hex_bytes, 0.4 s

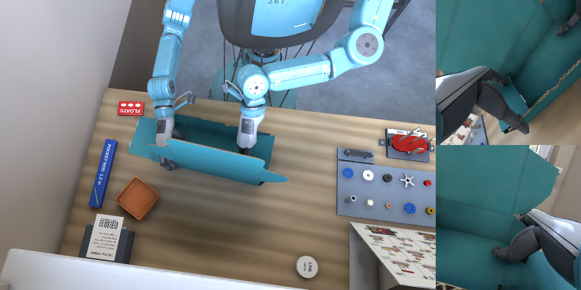R -119 950 291, 40 77 -50, -38 -36 -85, 43, tips 27 21 123, 20 80 125, 4 79 125. L 98 887 318, 28 96 4, 25 -11 96, 96, tips 15 12 123, 21 -105 124, 6 -103 126. Base. Camera 969, 0 94 33, 100 0 0

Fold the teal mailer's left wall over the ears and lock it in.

80080080080080080077C8008008008008008008008008007FD7FC7FB8008008000167FF7EE80D8008228107E8817800800800800
